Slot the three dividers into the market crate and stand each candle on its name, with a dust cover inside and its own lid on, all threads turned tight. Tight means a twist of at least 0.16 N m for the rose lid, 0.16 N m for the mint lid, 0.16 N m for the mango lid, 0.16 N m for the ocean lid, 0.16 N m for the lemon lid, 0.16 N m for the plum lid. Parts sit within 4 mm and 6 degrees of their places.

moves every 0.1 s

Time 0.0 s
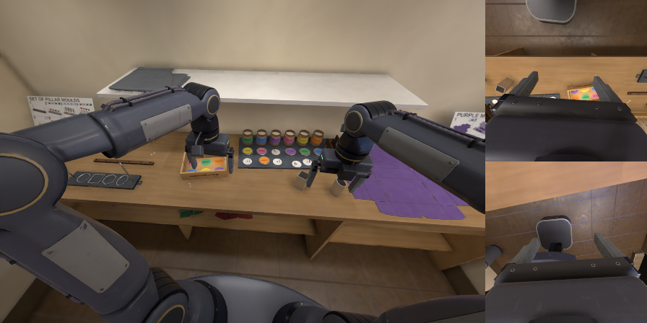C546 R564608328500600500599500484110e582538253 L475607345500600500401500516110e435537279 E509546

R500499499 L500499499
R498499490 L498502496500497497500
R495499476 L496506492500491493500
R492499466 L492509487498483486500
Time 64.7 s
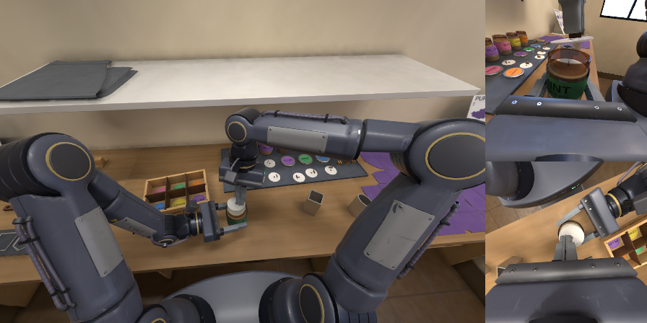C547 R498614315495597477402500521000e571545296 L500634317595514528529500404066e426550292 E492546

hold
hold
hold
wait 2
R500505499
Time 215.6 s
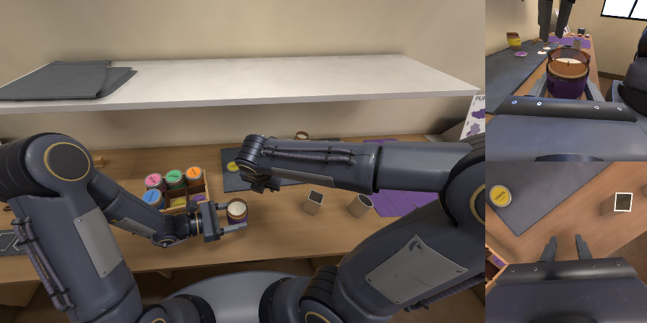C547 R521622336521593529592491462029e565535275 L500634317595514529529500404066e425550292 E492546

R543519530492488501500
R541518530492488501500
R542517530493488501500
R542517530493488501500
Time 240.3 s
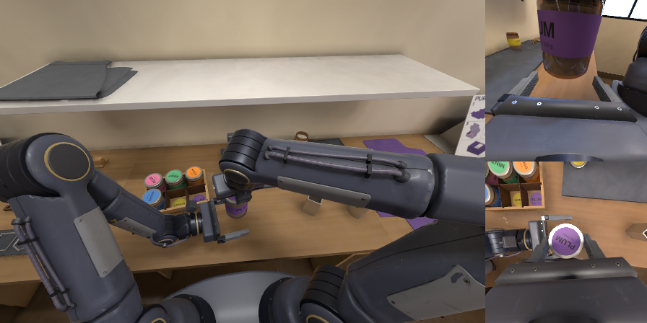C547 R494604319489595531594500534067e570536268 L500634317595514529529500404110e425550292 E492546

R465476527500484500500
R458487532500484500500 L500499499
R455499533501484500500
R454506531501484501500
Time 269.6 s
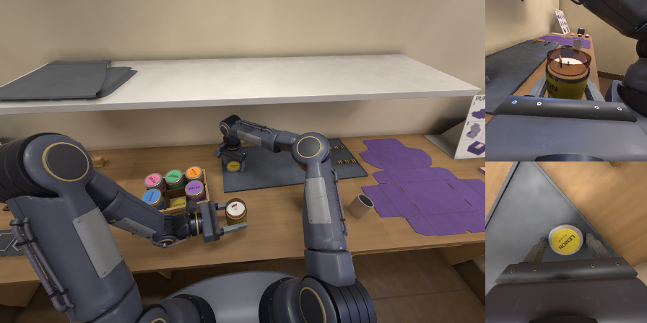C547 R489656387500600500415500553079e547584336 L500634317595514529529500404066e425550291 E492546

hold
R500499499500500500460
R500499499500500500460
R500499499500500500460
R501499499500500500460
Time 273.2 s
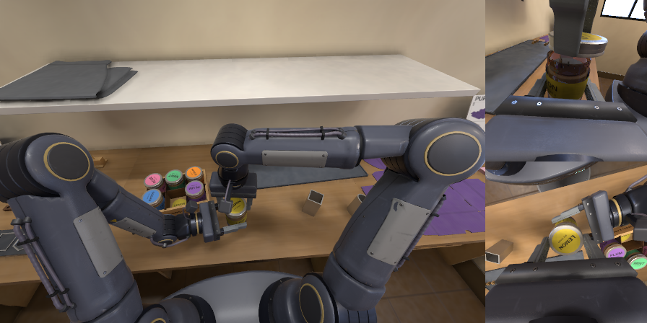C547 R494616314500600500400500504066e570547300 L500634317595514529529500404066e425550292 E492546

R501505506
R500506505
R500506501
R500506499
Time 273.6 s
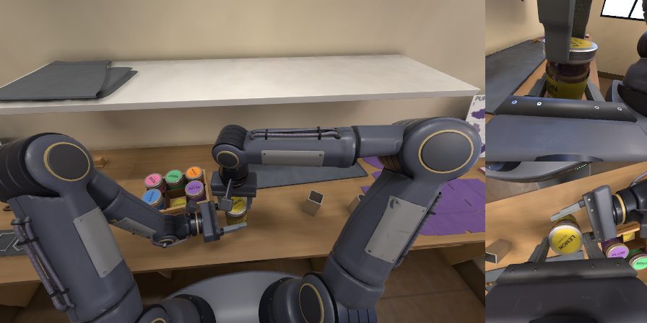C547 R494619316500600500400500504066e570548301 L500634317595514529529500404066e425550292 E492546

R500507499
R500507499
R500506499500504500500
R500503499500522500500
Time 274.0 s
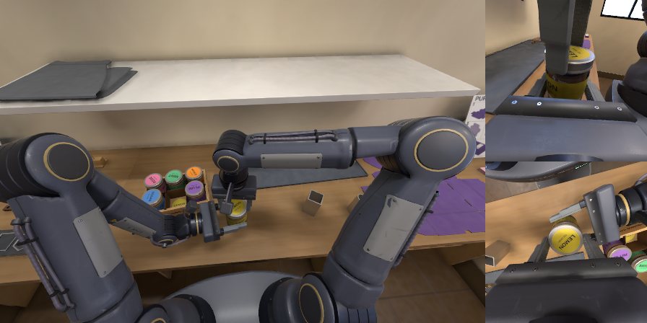C547 R494621316500600500400500505066e570548302 L500634317595514529529500404066e425550292 E492546

R500501499500543500500e496493490
R500501498500553500500
R500501499500556500500
R500501499500556500500
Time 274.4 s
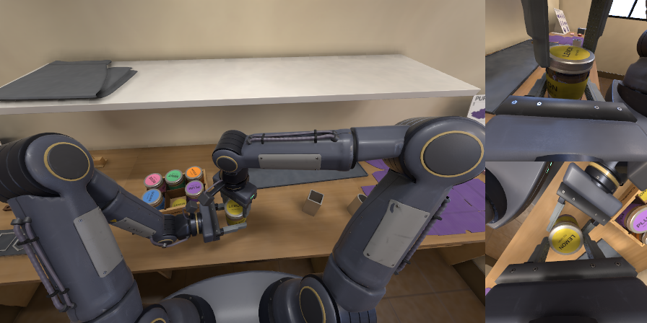C547 R494622316500600500427500568066e568544297 L500634317595514529529500404066e425550292 E492546

R500501499500555500500
R500501499501557501500
R500501499501556501500
R500501499500556501500
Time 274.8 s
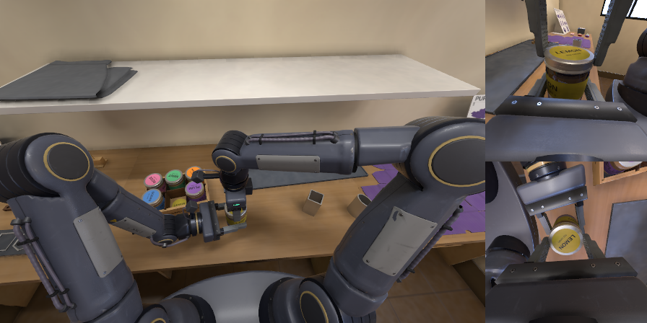C547 R495622316500600500499500600066e566541291 L500634317595515529529500404066e425550292 E492546

R500501499500555500500
R500501499500555500500e496497496
R500501499500556500500
R500501499500556500500
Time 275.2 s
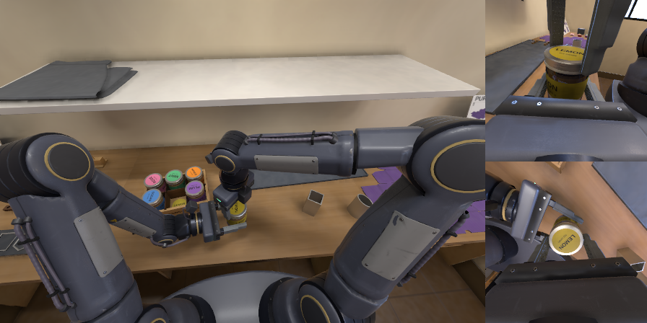C547 R495622315500600500570500571066e564539289 L500634317595514529529500404066e425550292 E492546

R500501499501556500500
R500501499501556500500
R500501500500556501500
R500501500500555501500
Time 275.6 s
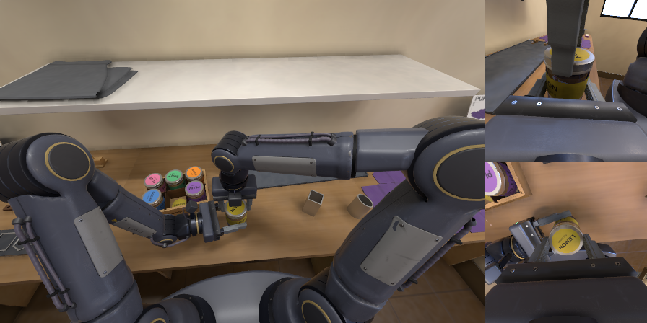C547 R494622316500600500600500498066e562538286 L500634317595514529529500404066e425550292 E492546

R500501500501555500500
R500501499501557500500
R500501499500556500500
R500501500500556501500
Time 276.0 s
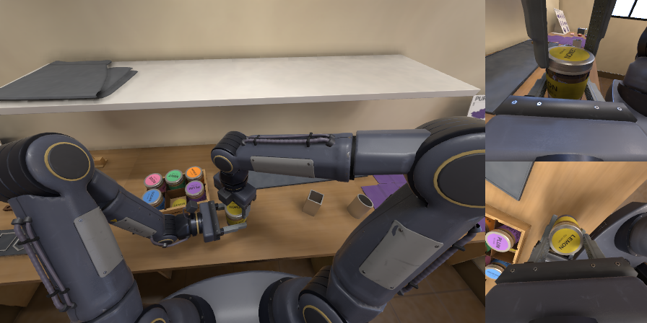C547 R494622315500600500568500427066e560537283 L500634317595514529529500404066e425550292 E492546

R500501500501557501500
R500501500501555500500
R500501499501552500500
R500501500501534500500
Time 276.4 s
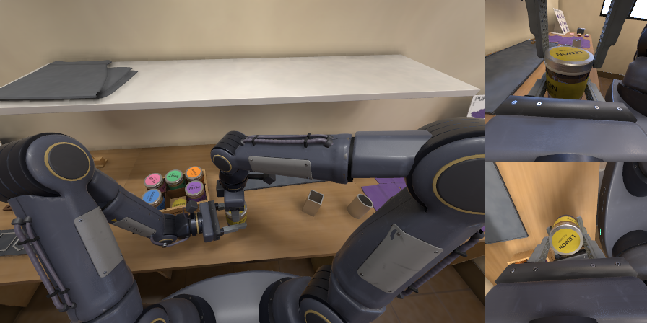C547 R494622316500600500497500400066e559536281 L500634317595514528528500404066e425550292 E492546

R501501500501515501500
R501501500
hold
R500500500500503500516
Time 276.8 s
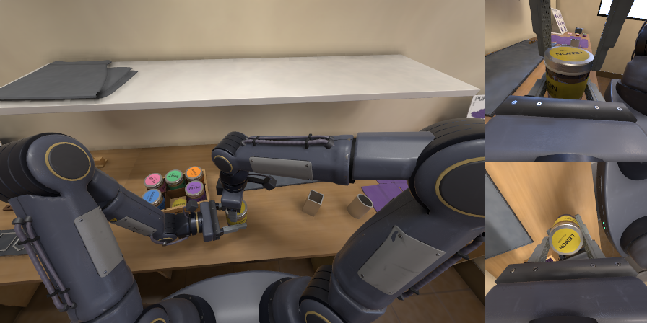C547 R494622316500600500487500401066e559536280 L500634317595514526526500404066e425550292 E492546

hold
hold
hold
R501500499500500500500
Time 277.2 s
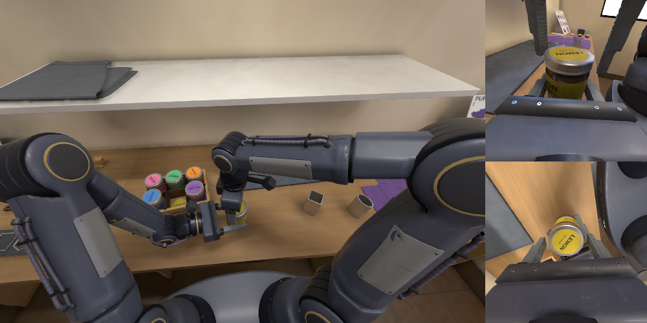C547 R494622316500600500485500401082e559536281 L500634317595514529529500404066e425550292 E492546

R501500499500493499500
R500499499500483497500e499502507
R500499499501470496500
R501499499501460495500
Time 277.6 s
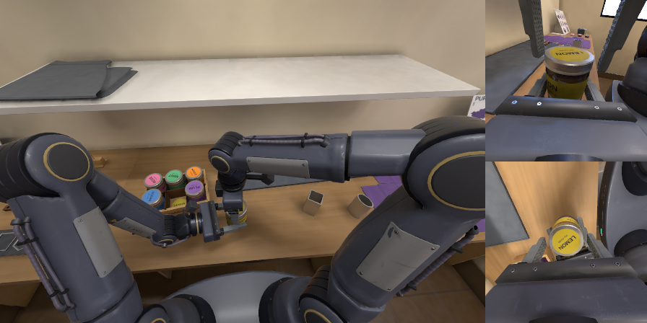C547 R494622316503600501510500401082e558536283 L500634317595514529529500404066e425550292 E492546

R501498499502456494500
R500498499503455494500
R500499499503454495500
R500499500504455496500
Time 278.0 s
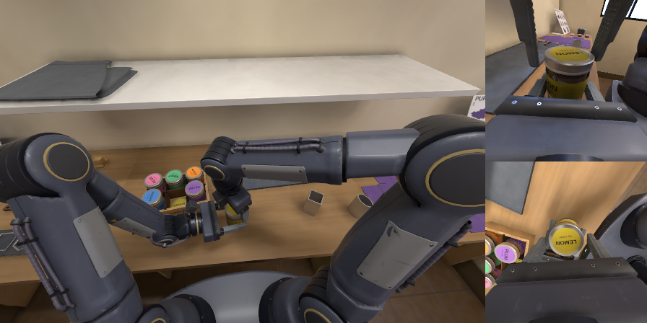C547 R495622316509599509569500428082e558536284 L500634317595514529529500404066e425550292 E492546

R500499500505454497500
R500499499506455497500
R501499499506455498500
R500500500506455499500
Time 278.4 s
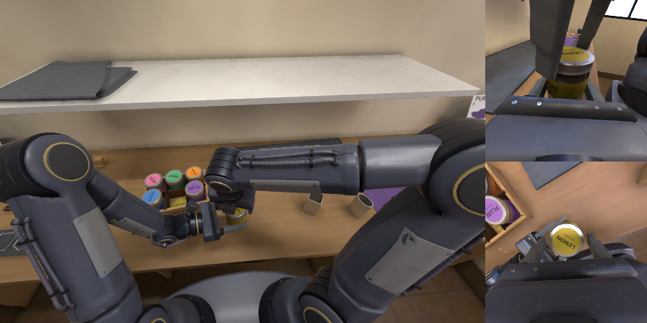C547 R494622316503598521599500486082e562536280 L500634317595514529529500404066e425550292 E492546

R500500500506454500500
R500500500506454501500
R500500499505454502500
R499500499505457503500
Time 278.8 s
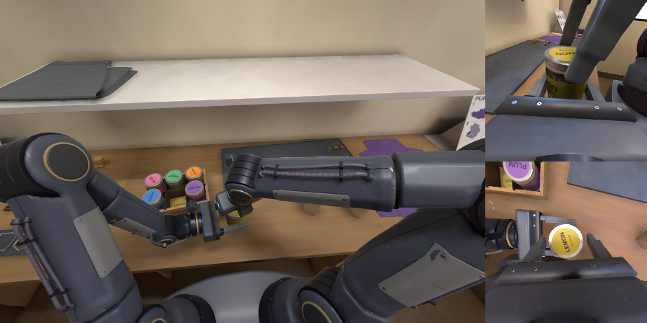C547 R494622316485596525586500551082e570536273 L500634317595514529529500404066e425550292 E492546

R499500499504465503500
R500500499503474502460
R500499499501487501460
R500499499500496501460
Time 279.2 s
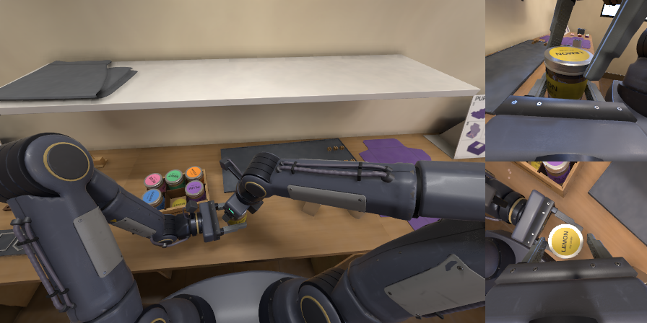C547 R494622316473594521561500579082e573537269 L500634317595514529529500404066e425550292 E492546

R500499499500499500500
R500500499
R500500499500500500460
R500500499500500500490 L500499499500500500522
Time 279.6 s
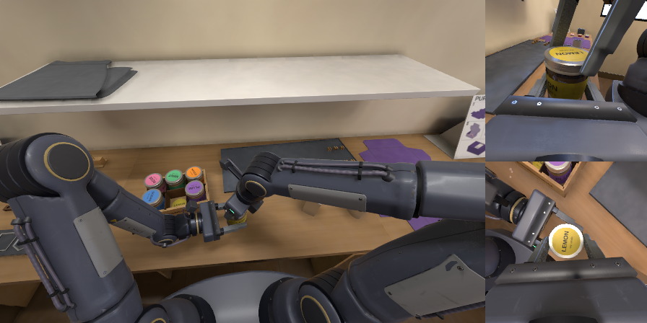C547 R494622316472594520560500580066e573537269 L500634317595514529529500404066e425550292 E492546

R500500499500500500490
R500499499500500500490
hold
hold
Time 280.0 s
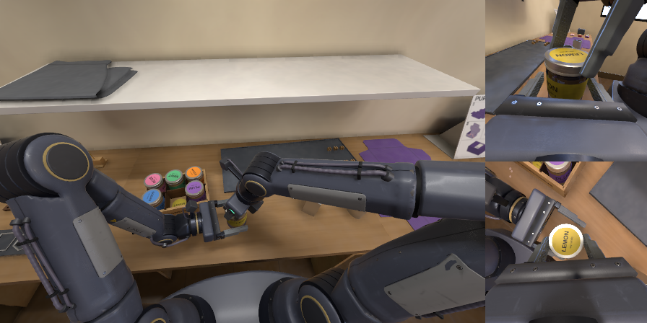C547 R494622316473594520560500580066e573537269 L500634317595514529529500404088e425550292 E492546

hold
R501496499 L500500499500500500522
R505486500500499500500
R508472501499498500500
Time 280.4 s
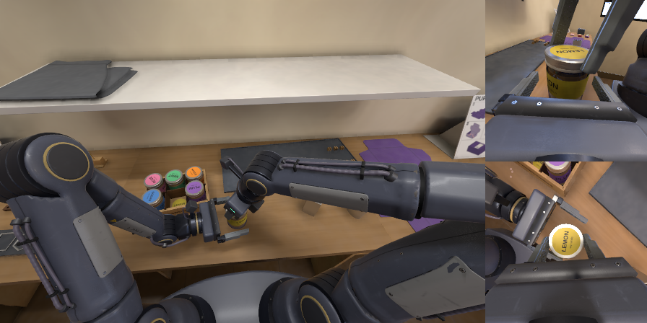C547 R495620316472594520560500580066e574537267 L500634317595514529529500404110e425550292 E492546

R502457503497497500500
R491449504496496500500
R478452510499495500500
R467459517502494500500
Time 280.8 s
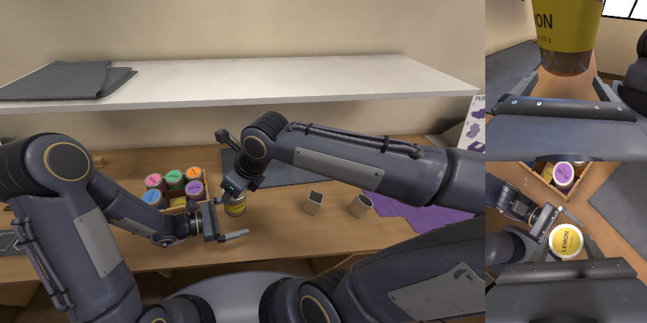C547 R491601319472595515555503583066e573537268 L500634317595514529529500404110e425550292 E492546

R457473521504495500500
R450486522505495501500
R447498521505495501500e466507546
R447506519504495501500
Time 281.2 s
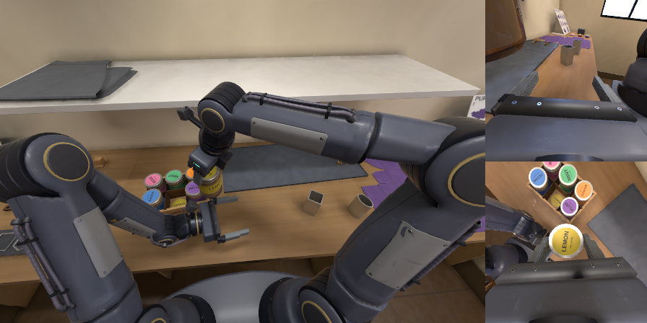C547 R472595328471594518548498588066e561538287 L500634317595514529529500404110e425550292 E492546

R448513518503495501500
R449518516502495501500
R450521514500495501500
R452523512498495500500
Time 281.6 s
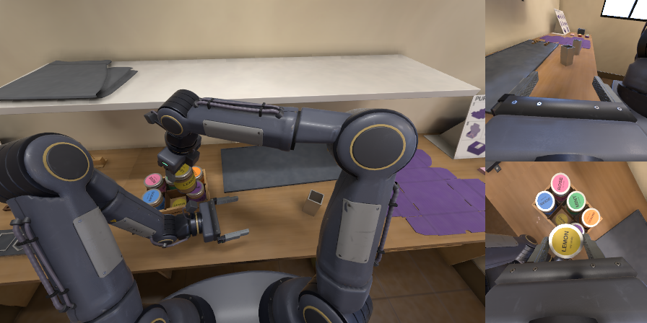C547 R450602335469593517542497591066e543544301 L500634317595514529529500404110e425550292 E492546

R458523509498496500500
R468521506498497501500
R483514503499498501500
R496507501
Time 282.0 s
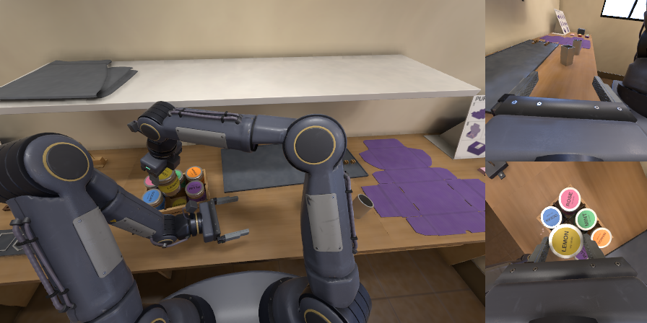C547 R436611338469594513538500593066e530551308 L500634317595514529529499404110e426550292 E492546

R501502499
hold
hold
hold
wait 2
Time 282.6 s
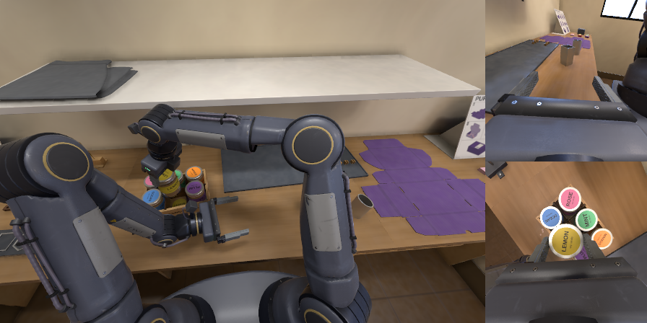C547 R436612339468594513537500593066e530551309 L500634317595514529529500404110e425550292 E492546

R501504499
R501512500
R501523500
R501533500
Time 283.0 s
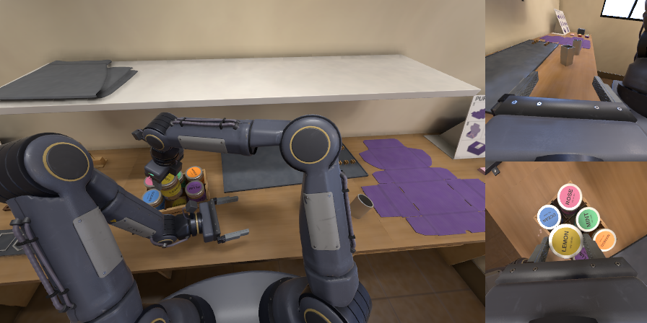C547 R436619339468594513537500593066e529552310 L500634317595514529529500404110e425550292 E492546

R501539499
R501537499
R501530498e496510509
R501523498e497509508
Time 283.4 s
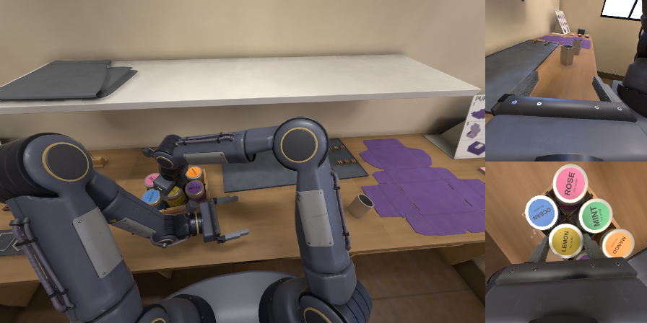C547 R436634339468594513537500593066e527555313 L500634317595514529529499404110e425550292 E492546

R501514499e498505505
R501507499
hold
R501499499
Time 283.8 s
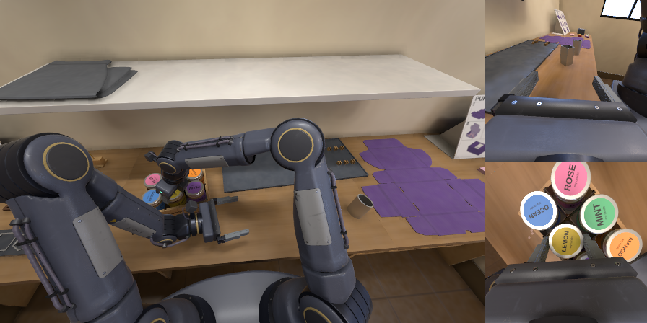C547 R436638339468594513537500593066e527556314 L500634317595514529529500404110e425550292 E492546

hold
hold
R501500499500500500513
hold
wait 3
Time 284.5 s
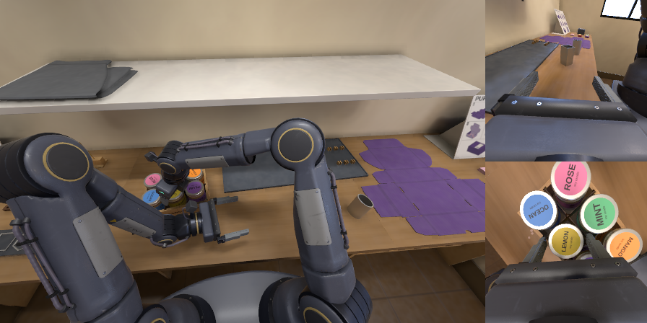C547 R436638339468594513537500593079e527556314 L500634317595514529529500404110e425550292 E492546

hold
R500490499
R500474499
R501462499500500500531
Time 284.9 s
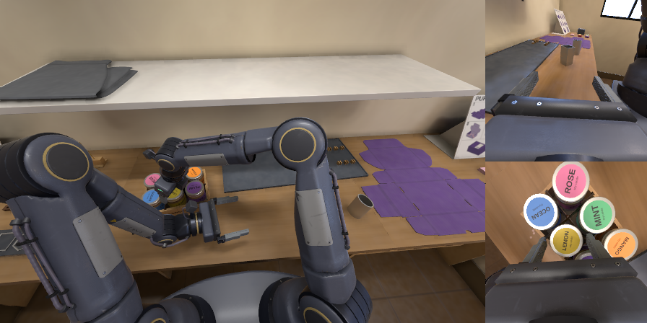C547 R436633339468594513537500593079e527555313 L500634317595514529529499404110e425550292 E492546

R501459499
R501463500
R500470499
R500476499
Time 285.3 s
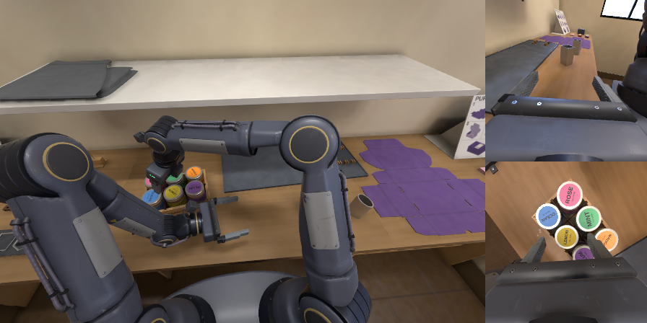C547 R436618339468594513538500593090e529552310 L500634317595514529529500404110e425550292 E492546

R500481499
R501488499
hold
hold
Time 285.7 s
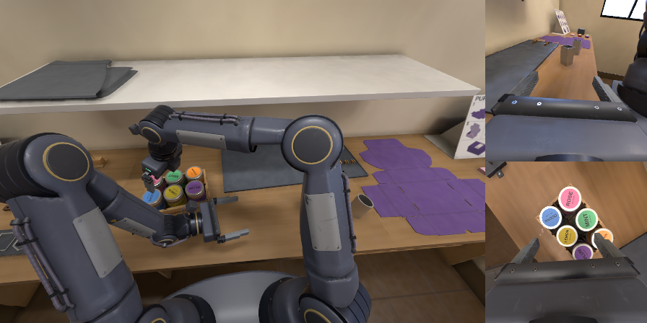C547 R436613339468594513537500593110e529551309 L500634317595514529529500404110e425550292 E492546

hold
hold
hold
hold
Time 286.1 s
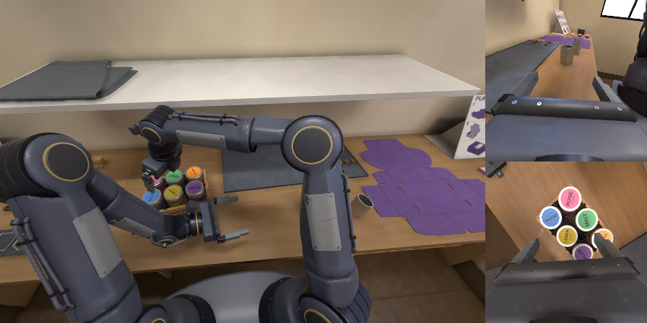C547 R436613339468594513537500593110e529551309 L500634317595514529529500404110e425550292 E492546

hold
hold
hold
hold
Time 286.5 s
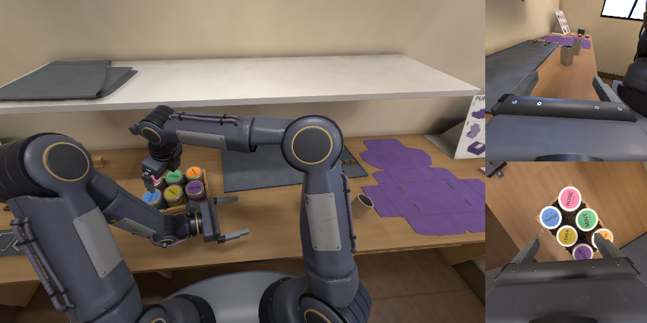C547 R436613339468594513537500593110e529551309 L500634317595514529529500404110e425550292 E492546

done
